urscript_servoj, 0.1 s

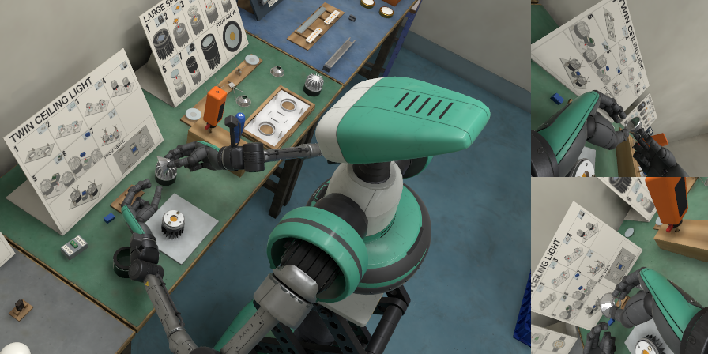R joints 31 26 -54 123 -8 -74 154, 497 27 157, 60 74 -29, 59 -66 -46, 18, tips 16 29 124, 24 61 125, 7 63 125, -10 41 60, -22 40 55. L joints 15 54 -40 101 9 24 142, 491 115 139, 10 -98 19, -99 -7 15, 18, tips 15 -30 124, 24 -63 125, 6 -63 125, -10 -40 66, -21 -39 60. Torso joints 269. Base. Camera -48 891 1384, 20 -61 -77, -84 -51 18
servoj([0.5340, 0.4499, -0.9492, 2.1381, -0.1387, -1.2863, 2.6891]) # right
rq_move(206) # right
set_thumb([0.016, 0.029, 0.124]) # right
set_index([0.024, 0.061, 0.125]) # right
set_middle([0.007, 0.063, 0.125]) # right
set_ring([-0.010, 0.041, 0.060]) # right
set_little([-0.022, 0.040, 0.055]) # right
servoj([0.2669, 0.9367, -0.6914, 1.7635, 0.1549, 0.4112, 2.4720]) # left
rq_move(208) # left
set_thumb([0.015, -0.030, 0.124]) # left
set_index([0.024, -0.063, 0.125]) # left
set_middle([0.006, -0.063, 0.125]) # left
set_ring([-0.010, -0.040, 0.066]) # left
set_little([-0.021, -0.039, 0.060]) # left
set_torso([0.269])
set_base([0.000, 0.000, 0.0000])

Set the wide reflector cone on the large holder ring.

rq_move(246) # right
set_thumb([0.017, 0.033, 0.123]) # right
set_index([0.024, 0.057, 0.125]) # right
set_middle([0.006, 0.062, 0.125]) # right
set_ring([-0.010, 0.041, 0.061]) # right
set_little([-0.021, 0.040, 0.056]) # right
servoj([0.2858, 0.9193, -0.7112, 1.7669, 0.1465, 0.3940, 2.4715]) # left
set_thumb([0.015, -0.031, 0.124]) # left
set_middle([0.006, -0.062, 0.125]) # left
set_ring([-0.010, -0.040, 0.067]) # left
